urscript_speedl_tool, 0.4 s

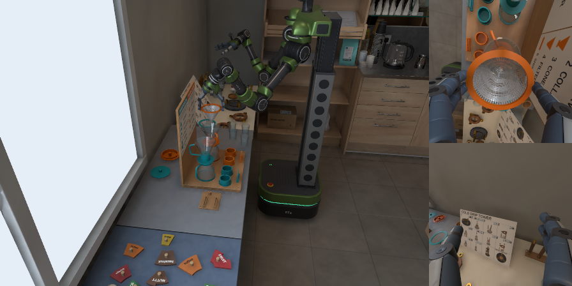R 33 678 2415, -90 34 -26, -28 0 96, 126, tips 0 -75 146, 12 74 147, -12 74 147. L -23 754 1602, 0 100 1, -100 0 3, 106, tips 0 62 146, 12 -61 147, -12 -61 147. Base. Camera 1075, 0 52 85, 100 1 0

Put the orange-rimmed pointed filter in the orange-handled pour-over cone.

speedl(in_tool([0.000, -0.001, 0.000, 0.00, 0.00, 0.00]), a=5) # right
rq_move(0) # right
set_thumb([0.000, 0.000, 0.000]) # right
set_index([0.000, 0.000, 0.000]) # right
set_middle([0.000, 0.000, 0.000]) # right
speedl(in_tool([0.025, 0.003, 0.123, 0.01, -0.01, 0.05]), a=5) # left
rq_move(72) # left
set_thumb([0.000, 0.000, 0.000]) # left
set_index([0.000, 0.000, 0.000]) # left
set_middle([0.000, 0.000, 0.000]) # left
set_base([0.000, 0.000, 0.000])
